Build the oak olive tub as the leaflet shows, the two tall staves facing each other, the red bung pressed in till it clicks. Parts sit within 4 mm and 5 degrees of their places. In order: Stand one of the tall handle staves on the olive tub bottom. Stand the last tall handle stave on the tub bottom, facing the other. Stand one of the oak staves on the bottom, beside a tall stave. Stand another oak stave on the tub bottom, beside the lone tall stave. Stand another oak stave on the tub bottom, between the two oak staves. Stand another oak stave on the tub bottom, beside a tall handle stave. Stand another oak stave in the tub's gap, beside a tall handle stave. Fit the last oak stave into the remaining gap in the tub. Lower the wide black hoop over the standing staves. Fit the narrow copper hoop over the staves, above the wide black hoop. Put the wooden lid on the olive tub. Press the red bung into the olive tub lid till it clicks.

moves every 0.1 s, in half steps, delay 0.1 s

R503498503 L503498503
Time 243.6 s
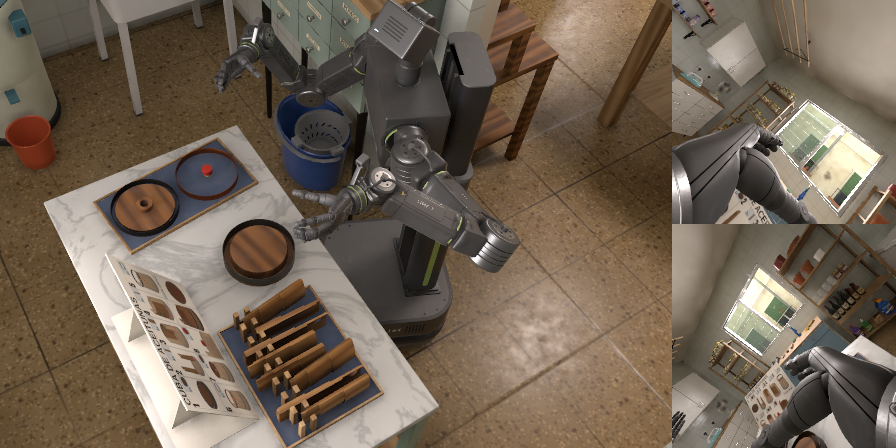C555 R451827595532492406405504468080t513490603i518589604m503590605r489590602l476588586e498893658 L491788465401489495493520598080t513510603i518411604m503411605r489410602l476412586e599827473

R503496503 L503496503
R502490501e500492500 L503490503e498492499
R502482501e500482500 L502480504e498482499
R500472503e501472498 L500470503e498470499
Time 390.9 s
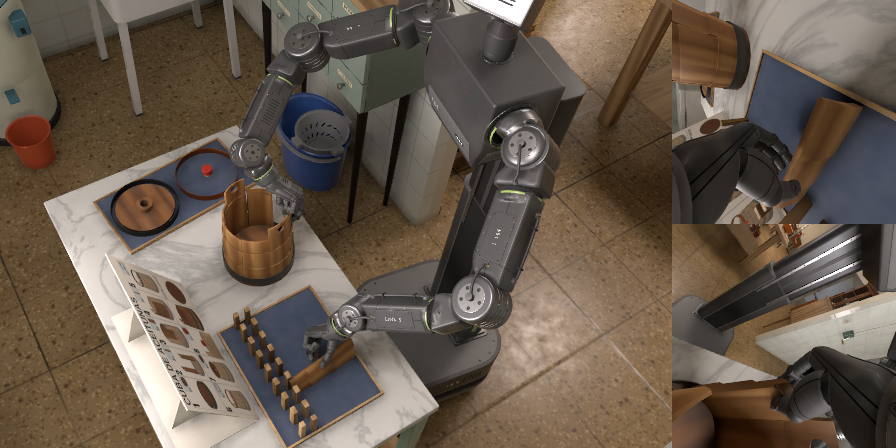C555 R486863514505591458600494498001t512531604i520544606m506545605r492536547l482535543e495791587 L506891431480578440557460428020t512477604i520444605m505444605r492466556l482467550e582801422

R504510502 L505510497
R504510502t508535479m498484490 L508510497
R504510502 L506510498
R501510502e501502487 L506510498
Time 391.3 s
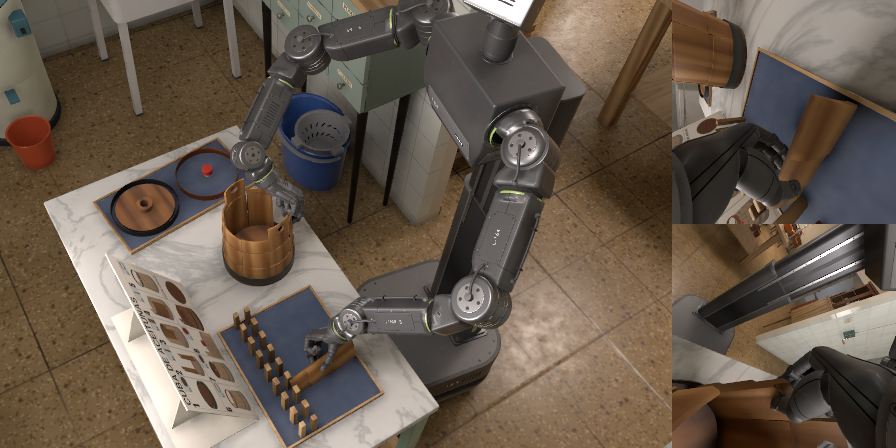C555 R487866514505591458600494498001t513531604i520544606m506545605r492536547l482535543e495793587 L506893430480578440557460428020t512477604i520444605m505444605r492466556l482467550e582801423

R501510502 L506508498
R501508502 L505506497
hold
hold
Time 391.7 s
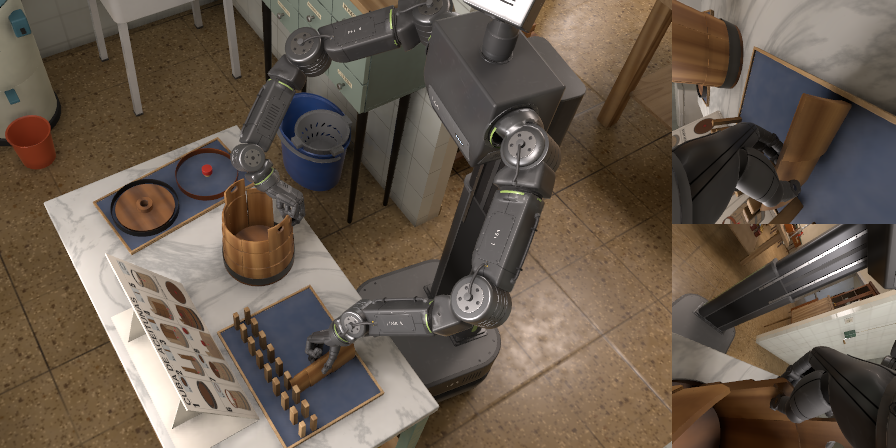C555 R487868514505591458600494498001t513531604i521544606m506545605r492536547l482535543e495793585 L507895429480578440557460428020t512477604i520444605m505444605r492466556l482467550e582802423

hold
hold
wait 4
Rt504519492i497489496m499491496 L501496502t500495500i500504500m500505500
R502498503t499500500i500499500m500499500
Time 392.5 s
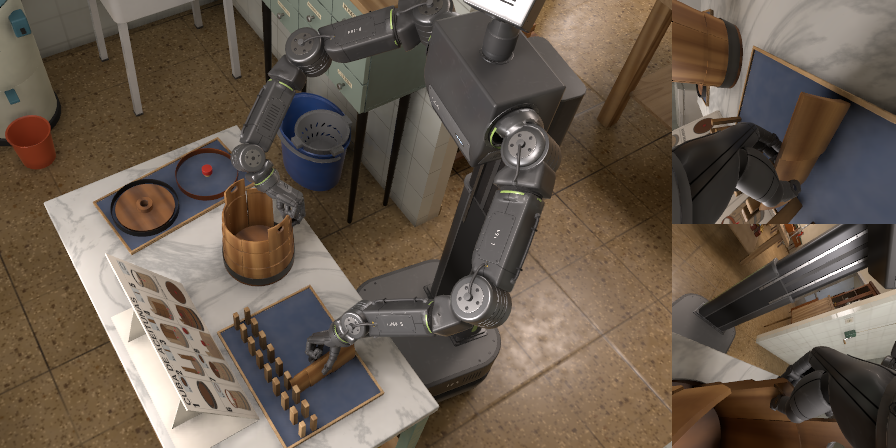C555 R487868514504591458600494498001t513531604i521544606m506545605r492536547l482535543e495793585 L507895429480578440557460428019t512477604i520444605m505445605r492466556l482467550e582802423

Rt500499500i500501500m500501500 L501496502m500505500
Rt500499500i499502500m500502500 Lt500496500i500504500m500505500
Rt501499499i500505500m500502499 Lt500496500i500504500m500506499
Ri500504500m500503500 Lt500496500m500506499
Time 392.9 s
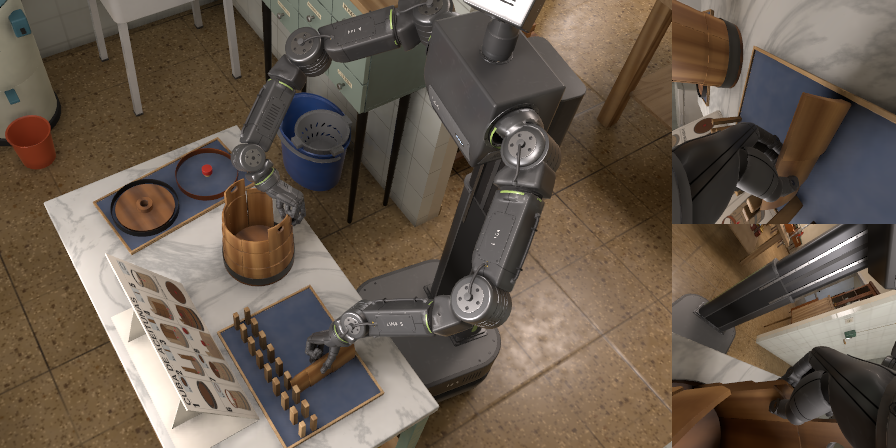C555 R487868514504591458600494498005t512528605i520544606m506546605r492536547l482535543e495793586 L507895429480578440557460428009t512472604i520449605m505450606r492466556l482467550e582802423

Rt501494500i501514500m500508500r500500501l500500502 Lt500501500i500504500m500500499
Rt500487500i500517497m500513501r500498505l500499503 Lt500498499i500501500m500501499
Rt500485500i499521498m500515500r500499504l500499505 Lt502479492i498508497m499510495r500500498l501500499
R501496502t500491500i499512499 L501496502t506461478i497517492m499519490l501500498
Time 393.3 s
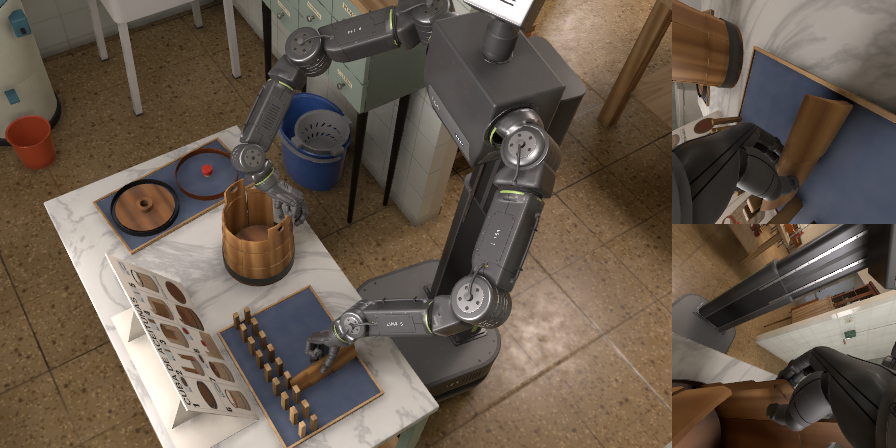C555 R487868514504591458600494498030t513517604i520560605m506559605r492535551l482534546e495793586 L507895429480578440557460428007t512471604i520451605m505452605r492466556l482467550e582802423

R501486502t500497500i500505501r500498503 L501484502t509454464i495524486m498525483r500500497
R502470503r500498503l500500501 L501466502t509455465l501500498
R507440507497496499500i500499500r500499503l500500501 L502434503t508454464i491522487m498525483r500500498l501500498
R515414519494490502500e487456541 L502404506500502500500t508455465i493524486r500500498
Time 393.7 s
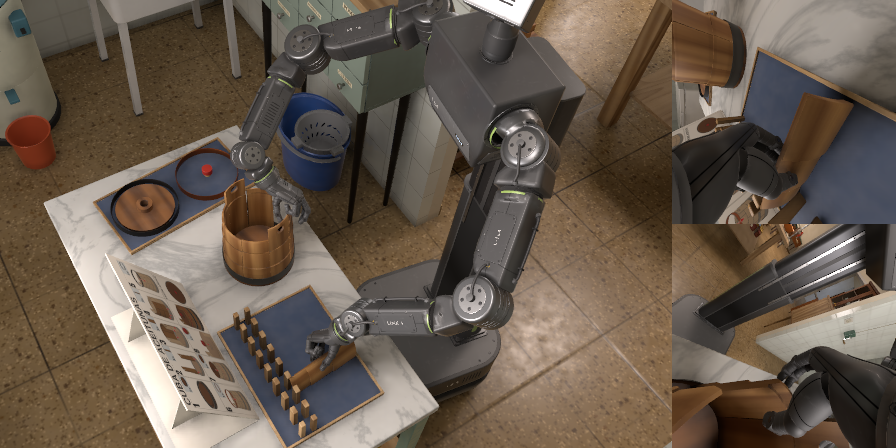C555 R487865514504591458600494498038t513514604i520565606m506564605r492533554l481534548e495792587 L507891429480578440557460428003t513469604i521452605m505452605r492466553l483467548e583801422

R531400542486478505500r500501501l501499502e490446567 L505386521502510506500r500500498l500500498
R548400564480466506500e499446588 L507388539505520514500
R561404579474458508500l501500501e510454597 L511416563509534523500r500500498l500500498
R565408584474454508500e518460594 L512446581511544531500
